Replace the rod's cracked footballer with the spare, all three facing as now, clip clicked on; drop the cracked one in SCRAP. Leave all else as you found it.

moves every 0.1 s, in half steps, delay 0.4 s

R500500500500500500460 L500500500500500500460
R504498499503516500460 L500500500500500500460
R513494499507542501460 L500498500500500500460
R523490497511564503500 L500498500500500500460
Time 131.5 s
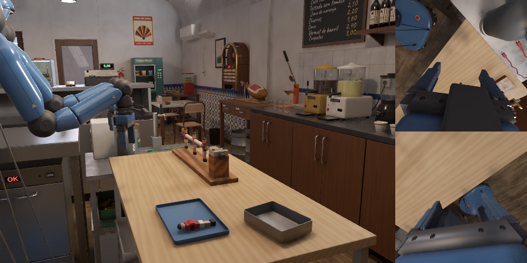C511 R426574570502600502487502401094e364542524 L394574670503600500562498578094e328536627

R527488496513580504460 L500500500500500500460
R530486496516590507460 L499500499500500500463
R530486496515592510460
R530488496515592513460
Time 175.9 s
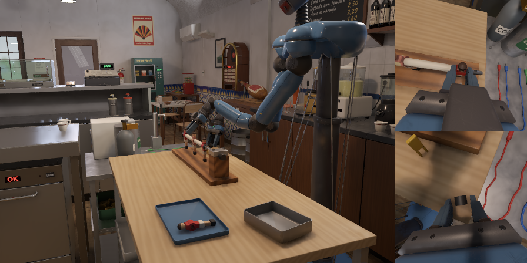C511 R518614732469587462423501564042e609584730 L482587695433570476466500594025e576568655

R475490580 L477500562
R473498580 L477500562
R476500566 L481498558500502500500
R483500548 L488494548500506500500
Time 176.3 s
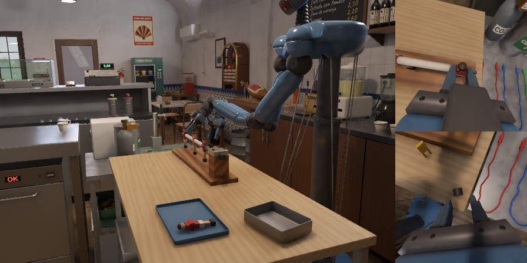C511 R519604742469587463423500564042e604582735 L479587702433570475466500594025e572562662

R488498528 L504478530501510499500
L530460507501512499500
R497494489503496503500 L551452483500516500500
R492486463504488507500 L565454464500518500500
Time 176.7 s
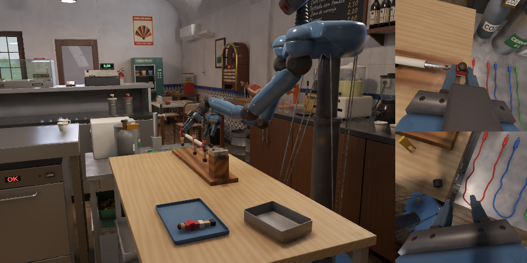C511 R514604758469587462423501564042e596579742 L474587715433570476466500594025e567552670

R483480440504478510500 L571468447500518500500
R478476426507472513500 L568488433500516500500
R474474419508468514500 L566502427499516499500
R472474418508468514500 L564506425499516499500
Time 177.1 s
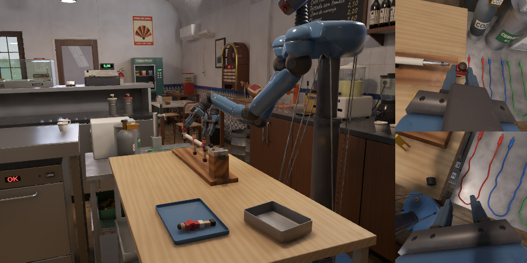C511 R512603758469587462421499562042e595579742 L482579715431570484477500597025e574561665

R474472419507468516500 L564506425500516500500
R476472419507468516500 L566506424500514500500
R475472418507468516500 L564512425500516500500
R475474418507468516500 L557522424499518501500
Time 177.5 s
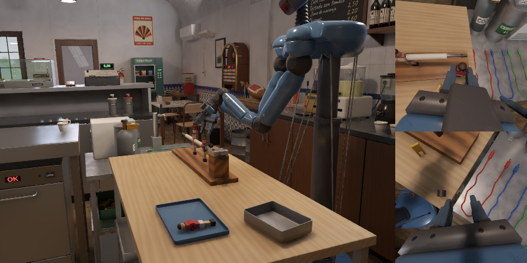C511 R507598742469586460410488543042e593579737 L497576701430571494491500600025e586575650

R474474419507468516500 L544534425499516501500
R474472419506470517500 L533548431499516501500
R474472419506470517500 L520550444500514503500
R474472419507468516500 L510540462501510501500
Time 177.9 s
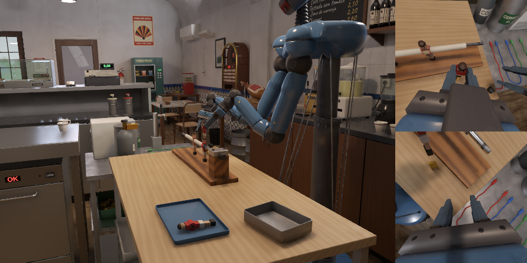C511 R501592724469585458405475518042e589577732 L511578685429570503504499600025e600583632

R475474421507470516500 L504526479500506500500
R475474423506472517500 L500512492
R479478433506474514500
R485484450504480510500
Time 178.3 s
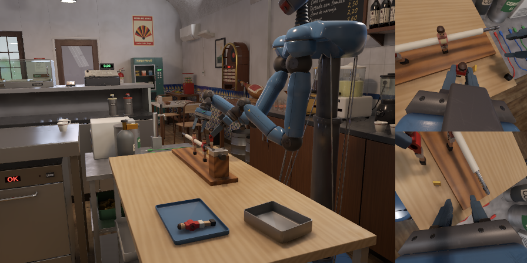C511 R495586705469584455407463494042e582575727 L518588671429569511515500599025e614585618

R490490470501488507500
R496494487
hold
hold
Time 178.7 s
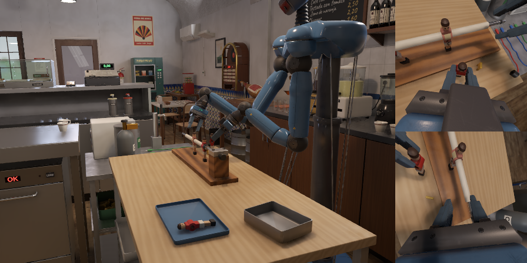C511 R490581689470583453416454473042e577572722 L518591670429570513517500599025e615585617

R501500501
hold
hold
hold
